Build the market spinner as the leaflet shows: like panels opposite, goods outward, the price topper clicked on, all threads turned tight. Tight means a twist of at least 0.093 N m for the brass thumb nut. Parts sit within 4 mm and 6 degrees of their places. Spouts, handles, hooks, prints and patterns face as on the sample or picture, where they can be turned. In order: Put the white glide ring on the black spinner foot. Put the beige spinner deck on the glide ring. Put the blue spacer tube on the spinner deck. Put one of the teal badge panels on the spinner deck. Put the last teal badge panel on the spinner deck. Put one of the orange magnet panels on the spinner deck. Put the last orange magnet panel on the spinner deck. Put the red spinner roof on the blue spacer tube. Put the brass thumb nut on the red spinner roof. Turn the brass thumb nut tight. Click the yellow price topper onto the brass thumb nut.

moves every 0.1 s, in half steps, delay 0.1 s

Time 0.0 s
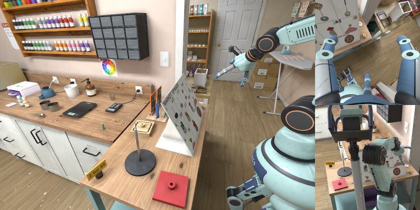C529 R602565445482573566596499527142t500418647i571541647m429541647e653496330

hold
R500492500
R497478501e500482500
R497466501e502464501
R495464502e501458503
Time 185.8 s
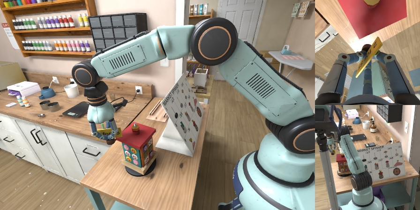C529 R454592362500600502505502400001t500490645i506505643m494505644e537512348

R551462529501538498500
R550466531503538499500
R552468534503538499500
R554474535500536500500
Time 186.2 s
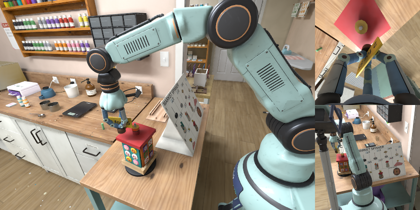C529 R465584368501600503476503403001t500490645i506505643m494505644e547502350

R552480534500536500500
R542488527500528500500
R529494518501520498500
R515498510501510498500
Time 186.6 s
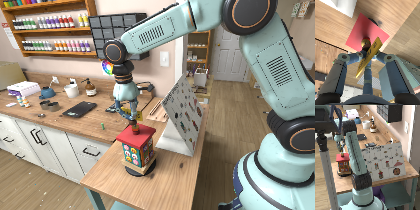C529 R475580375501600502454502411001t500490645i506505643m494505644e556496352

hold
R500500500
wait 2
R498504499503504499500
R496506500505506498500
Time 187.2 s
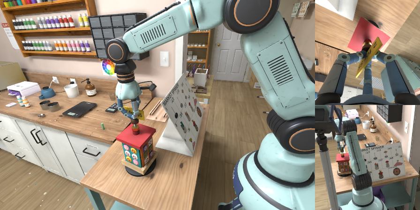C529 R476580375502600502452503413001t500490645i506505643m494505644e557495352

R496508500
R498510499
R502512501500502500500
R502512501
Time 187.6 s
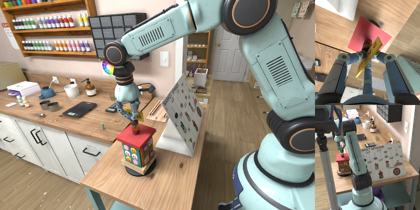C529 R476582375503600505449506414001t500490645i506505643m494505644e556496352

R500510500
R498510499
R500510500
R500508500
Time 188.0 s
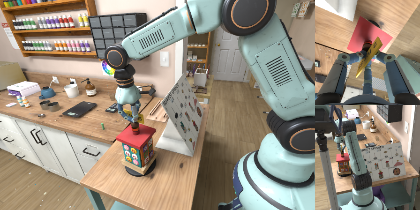C529 R476584375503600505449506414001t500490645i506505643m494505644e555496352

R500504500
Rt500513493i487491491m514490490
Rt500515492i485490489m516489488
Rt500517490i482488486m518487485
Ri481488485m519487484
R500504500t500518489m520487484
R500506500
R500508500
R500512500
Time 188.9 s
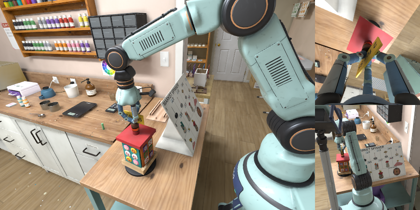C529 R476585375503600505449506414000t500490645i506505643m495505644e555497352

R500512500
R498514499t500517490m519487485
R498516499
R498518499
R497502501
R498500499
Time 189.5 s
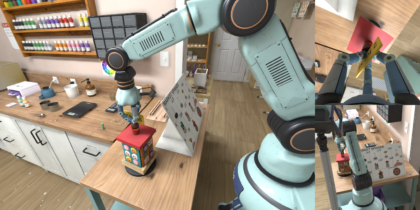C529 R476585376503600505449506414000t500491645i506505643m495505644e555497352

hold
Rt500518490
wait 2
R500502500t500518489
hold
R500500500
hold
R500498500t500515491i484489488m516489487
Rt500512494i488492492m512491491
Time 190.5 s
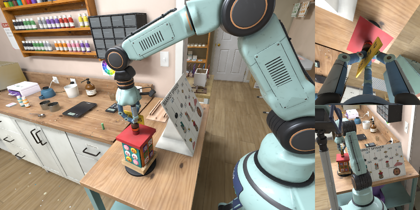C529 R476585375503600505449505414001t500490645i506505644m495505644e555497352

R500496500
hold
R500496500t500513492i487491490m514490490
Rt500515491i484489488m516489488
R500500500t500517489i482488486m518488485
Rt500518489i481487485m519487484
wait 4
Rt500514492i485490489m515490489
Rt500505498i495497497m505496497
Rt500499500i501500500m499500500
Rt500497500i503502500m497502500
Rt500495500i504502500m496502500
Rt500491500i508503501m491504501
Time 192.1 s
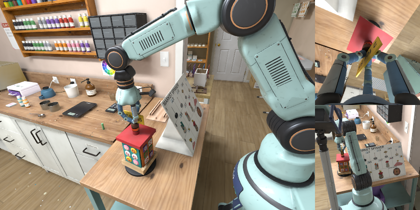C529 R476585375503600505449506414006t500487646i508506644m493506644e555497352

Ri508503502m490504502
Ri507503502
hold
Rt500500501i504502502
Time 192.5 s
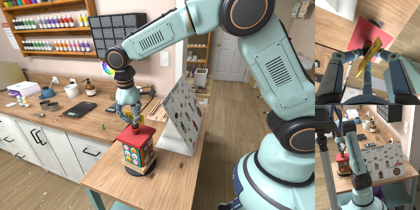C529 R476585376503600505449506414023t500479646i515509645m483510646e555497352

Rt500500501
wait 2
R500488500
R500472500
R500456500
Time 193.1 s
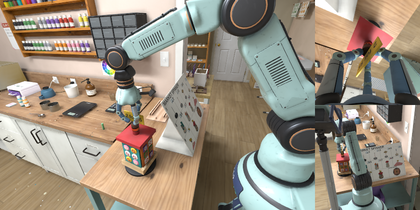C529 R476584376503600505449506414026t500479647i518511647m482511646e555496352

R500444500
R505444498
R513450495501500503500
R536458491502500514500
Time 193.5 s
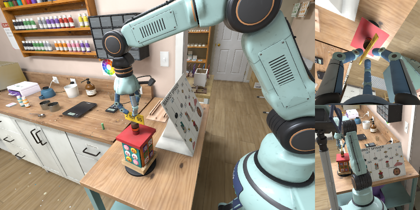C529 R476573375503600505449506414026t500479647i518511647m482511646e558495351

R559466484504498524500
R574472480505498531500
R575478478503500535500
R572482479502500532500
